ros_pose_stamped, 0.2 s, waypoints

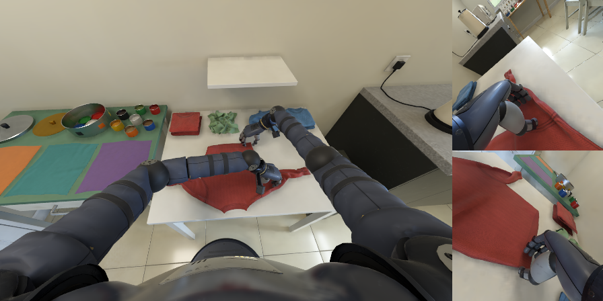R 637 -166 26, 0 0 -100, 7 100 0, 31, tips 15 24 124, 21 70 125, 4 70 125, -13 71 122, -28 73 110. L 396 -211 28, 0 0 -100, -4 100 0, 41, tips 15 -19 125, 21 -75 125, 4 -75 126, -12 -75 122, -28 -78 109. Base. Camera 124 -5 662, 60 -4 -80, -7 -100 0
right_pose: {position: {x: 0.6371, y: -0.1660, z: 0.0259}, orientation: {x: 0.036, y: 0.999, z: -0.002, w: 0.001}}
right_gripper: {position: 0.0311}
right_thumb: {thumb_x: 0.0147, thumb_y: 0.0238, thumb_z: 0.1243}
right_index: {index_x: 0.0206, index_y: 0.0701, index_z: 0.1251}
right_middle: {middle_x: 0.0044, middle_y: 0.0698, middle_z: 0.1252}
right_ring: {ring_x: -0.0126, ring_y: 0.0709, ring_z: 0.1217}
right_little: {little_x: -0.0280, little_y: 0.0727, little_z: 0.1096}
left_pose: {position: {x: 0.3962, y: -0.2110, z: 0.0278}, orientation: {x: 0.019, y: -1.000, z: 0.000, w: 0.000}}
left_gripper: {position: 0.0412}
left_thumb: {thumb_x: 0.0150, thumb_y: -0.0189, thumb_z: 0.1246}
left_index: {index_x: 0.0209, index_y: -0.0751, index_z: 0.1253}
left_middle: {middle_x: 0.0042, middle_y: -0.0751, middle_z: 0.1257}
left_ring: {ring_x: -0.0122, ring_y: -0.0754, ring_z: 0.1219}
left_little: {little_x: -0.0276, little_y: -0.0778, little_z: 0.1094}
base: {forward: 0.0000, left: 0.0000, turn_left: 0.000}

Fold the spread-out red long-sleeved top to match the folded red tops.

right_pose: {position: {x: 0.6374, y: -0.1651, z: 0.0162}, orientation: {x: 0.036, y: 0.999, z: -0.002, w: 0.001}}
right_gripper: {position: 0.0310}
right_thumb: {thumb_x: 0.0149, thumb_y: 0.0240, thumb_z: 0.1244}
right_index: {index_x: 0.0206, index_y: 0.0703, index_z: 0.1252}
right_middle: {middle_x: 0.0044, middle_y: 0.0700, middle_z: 0.1252}
right_ring: {ring_x: -0.0126, ring_y: 0.0704, ring_z: 0.1217}
right_little: {little_x: -0.0279, little_y: 0.0726, little_z: 0.1095}
left_pose: {position: {x: 0.3954, y: -0.2125, z: 0.0172}, orientation: {x: 0.019, y: -1.000, z: 0.000, w: -0.001}}
left_gripper: {position: 0.0415}
left_thumb: {thumb_x: 0.0155, thumb_y: -0.0181, thumb_z: 0.1248}
left_index: {index_x: 0.0209, index_y: -0.0747, index_z: 0.1259}
left_middle: {middle_x: 0.0042, middle_y: -0.0753, middle_z: 0.1258}
left_ring: {ring_x: -0.0123, ring_y: -0.0752, ring_z: 0.1218}
left_little: {little_x: -0.0278, little_y: -0.0772, little_z: 0.1096}
base: {forward: 0.0001, left: 0.0000, turn_left: 0.001}
